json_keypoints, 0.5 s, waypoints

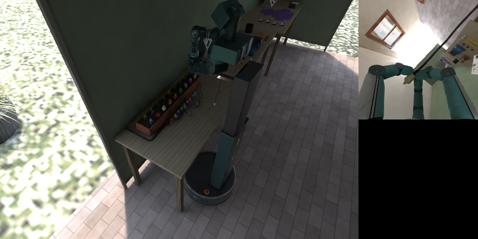R 163 -320 1500, -48 -84 -26, 87 -42 -25, 5, tips 0 -20 139, 3 2 135, -8 5 134. Base. Camera -375 1015 2154, 40 -55 -73, -81 -58 -1
{"arm": {"points": [221.0, -219.4, 1531.2, 152.3, -314.6, 1503.3, 174.2, -325.2, 1496.9], "thumb": [0.0, -20.1, 138.5], "index": [2.8, 1.6, 134.7], "middle": [-8.1, 4.7, 134.2]}, "base": [0.0, 0.0, 0.000]}

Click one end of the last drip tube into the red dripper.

{"arm": {"points": [221.4, -219.4, 1532.0, 148.5, -312.6, 1505.2, 178.7, -327.2, 1496.4], "thumb": [0.0, 7.4, 116.7], "index": [-19.5, -11.3, 107.9], "middle": [14.2, -8.2, 110.4]}, "base": [-0.1, 0.0, -0.001]}
